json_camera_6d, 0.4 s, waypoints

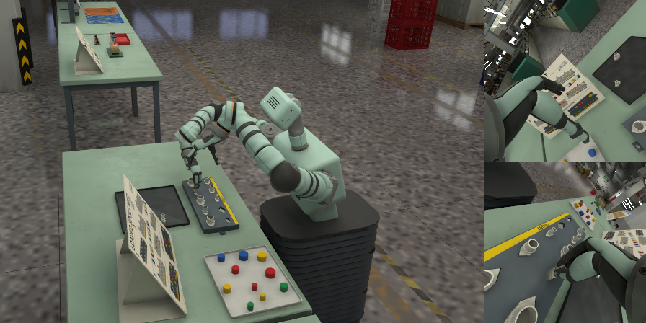R -188 95 2034, -4 90 44, 39 42 -82, 5, tips 14 30 105, 18 47 105, 3 49 105. L -131 8 1667, -4 90 44, 95 -11 31, 81, tips 13 10 103, 18 -89 104, 3 -90 105. Base. Camera 1056, 4 -89 -44
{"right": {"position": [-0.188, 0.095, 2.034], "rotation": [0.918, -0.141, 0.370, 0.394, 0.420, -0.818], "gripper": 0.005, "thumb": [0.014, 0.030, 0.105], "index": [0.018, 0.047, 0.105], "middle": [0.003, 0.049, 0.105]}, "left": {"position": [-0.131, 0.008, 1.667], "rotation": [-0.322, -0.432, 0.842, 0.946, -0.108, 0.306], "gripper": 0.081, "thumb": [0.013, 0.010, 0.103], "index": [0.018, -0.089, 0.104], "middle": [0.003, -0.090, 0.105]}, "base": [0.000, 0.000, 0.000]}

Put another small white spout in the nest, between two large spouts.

{"right": {"position": [-0.190, 0.097, 2.033], "rotation": [0.918, -0.141, 0.370, 0.394, 0.420, -0.817], "gripper": 0.000, "thumb": [0.015, 0.037, 0.103], "index": [0.017, 0.043, 0.104], "middle": [0.004, 0.046, 0.104]}, "left": {"position": [-0.130, 0.008, 1.667], "rotation": [-0.322, -0.432, 0.842, 0.946, -0.109, 0.306], "gripper": 0.081, "thumb": [0.013, 0.010, 0.103], "index": [0.018, -0.089, 0.104], "middle": [0.003, -0.090, 0.105]}, "base": [0.000, 0.000, 0.000]}
